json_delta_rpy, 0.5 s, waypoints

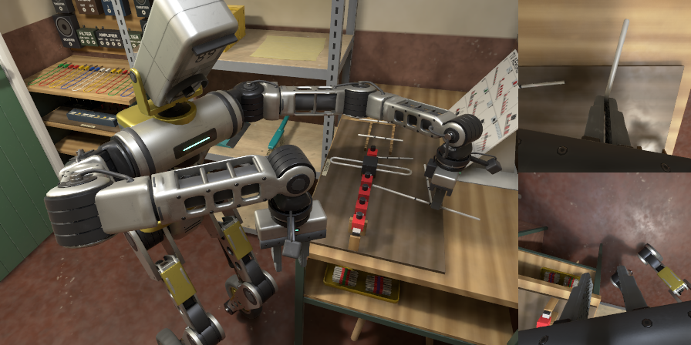R 455 -50 1011, 0 0 -100, -54 -84 0, 35. L 538 392 911, 0 0 -100, 23 -97 0, 4. Base. Camera 743 -359 1547, -60 52 -61, 68 73 -5

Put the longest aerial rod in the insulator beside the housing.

{"left": {"position": {"x": -27.8, "y": 61.2, "z": 38.2}, "rotation": {"roll": 0.1, "pitch": 0.0, "yaw": 4.2}, "grip": 0.00}}
